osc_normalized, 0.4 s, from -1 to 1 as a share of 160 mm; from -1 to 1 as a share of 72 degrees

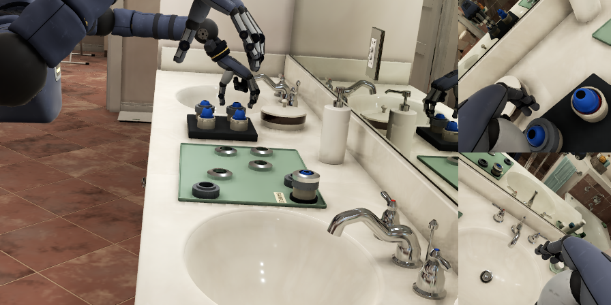R 391 -419 335, 0 0 -100, 98 -20 0, 96, tips 15 -12 123, 21 106 124, 4 106 125, -13 107 122, -28 104 102. L 610 389 82, 0 0 -100, -98 21 0, 65, tips 15 -7 125, 24 -87 126, 7 -86 126, -10 -40 64, -22 -40 57. Base. Camera 201 -1426 497, 21 93 -29, 98 -19 8

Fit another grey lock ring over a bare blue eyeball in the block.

[0.000, 0.000, 0.000, 0.000, 0.000, 0.000, -1.00, 0.000, 0.000, 0.000, 0.000, 0.000, 0.000, 0.000, 0.000, 0.000, 0.000, 0.000, 0.000, 0.000, 0.000, 0.000, -0.178, -0.539, 0.123, 0.000, 0.002, -0.025, -0.36, 0.000, 0.000, 0.000, 0.000, 0.000, 0.000, 0.000, 0.000, 0.000, 0.000, 0.002, 0.006, 0.000, 0.005, 0.007, 0.000, 0.000, 0.000]
